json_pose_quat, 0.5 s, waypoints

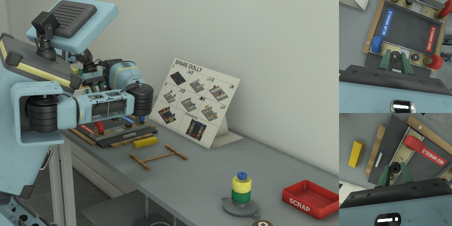R 388 122 92, -1 -1 -100, -83 56 0, 28. L 393 379 96, 20 -55 -81, -94 -34 0, 27. Base. Camera -103 -1701 809, 35 87 -35, 93 -37 0
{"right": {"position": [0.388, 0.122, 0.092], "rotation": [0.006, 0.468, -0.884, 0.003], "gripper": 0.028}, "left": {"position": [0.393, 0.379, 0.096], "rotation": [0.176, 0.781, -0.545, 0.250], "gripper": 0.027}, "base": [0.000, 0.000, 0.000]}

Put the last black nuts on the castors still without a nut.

{"right": {"position": [0.378, 0.141, 0.092], "rotation": [0.006, 0.596, -0.803, 0.001], "gripper": 0.000}, "left": {"position": [0.394, 0.379, 0.096], "gripper": 0.000}}
